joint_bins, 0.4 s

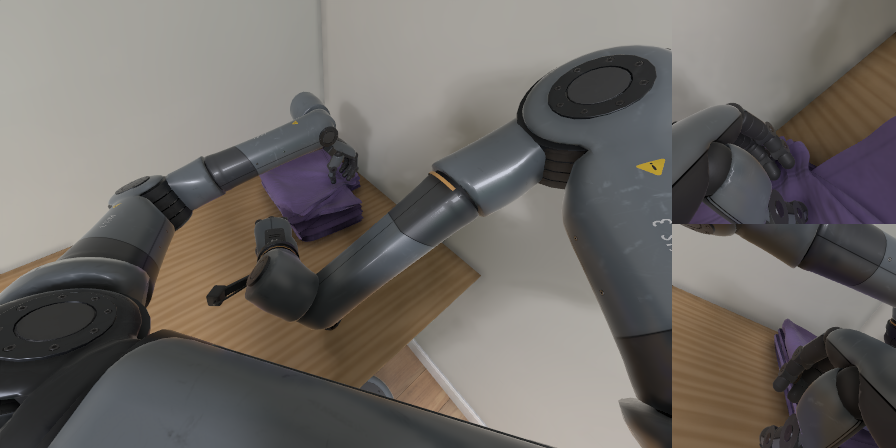R joints 110 15 -106 126 26 -74 135, 345 224 93, 23 25 -94, 85 41 32, 34, tips 17 21 124, 26 72 125, 6 72 125, -15 73 121. L joints 53 49 -46 96 68 -70 6, 639 132 71, -9 9 -99, -73 67 13, 32, tips 17 -22 124, 26 -71 124, 6 -70 124, -15 -71 121. Torso joints 551. Base. Head 14 52. Camera 122 19 519, 60 15 -79, 24 -97 0

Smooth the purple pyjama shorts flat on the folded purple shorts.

128 128 128 128 128 128 128 91 128 128 128 128 128 128 128 128 128 128 128 128 132 124 127 121 128 128 126 91 128 128 128 128 128 128 128 127 128 128 128 128 128 128 128 128 128 128
